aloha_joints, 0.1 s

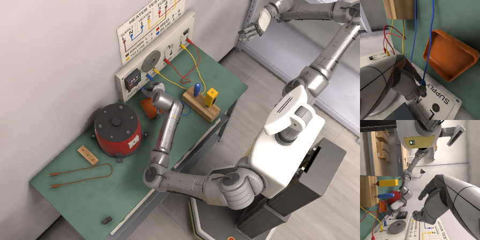R joints 45 119 -77 115 11 67 6, 439 -397 371, 61 54 -57, -44 84 32, 19, tips 15 26 134, 17 76 135, 7 47 80, -10 43 71. L joints 46 20 -59 94 22 -57 -52, 712 -39 84, 84 11 -53, 14 90 42, 0, tips 16 -38 134, 17 -60 135, 7 -48 68, -11 -46 60. Torso joints 773. Base. Camera 135 641 1755, 19 -36 -92, -81 -58 6
[0.800, 0.358, -1.028, 1.646, 0.379, -1.000, -0.909, 0.00, 0.016, -0.038, 0.134, 0.017, -0.060, 0.135, 0.007, -0.048, 0.068, -0.011, -0.046, 0.060, 0.790, 2.081, -1.352, 2.000, 0.198, 1.175, 0.111, 0.18, 0.015, 0.026, 0.134, 0.017, 0.076, 0.135, 0.007, 0.047, 0.080, -0.010, 0.043, 0.071, 0.773, 0.000, 0.000, 0.000]

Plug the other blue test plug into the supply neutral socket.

[0.814, 0.358, -1.028, 1.615, 0.411, -0.967, -0.934, 0.00, 0.022, -0.078, 0.112, 0.027, -0.020, 0.110, 0.007, -0.048, 0.068, -0.011, -0.046, 0.060, 0.790, 2.081, -1.352, 2.000, 0.198, 1.175, 0.110, 0.19, 0.015, 0.025, 0.134, 0.016, 0.075, 0.135, 0.007, 0.047, 0.080, -0.010, 0.043, 0.071, 0.773, 0.000, 0.000, 0.000]
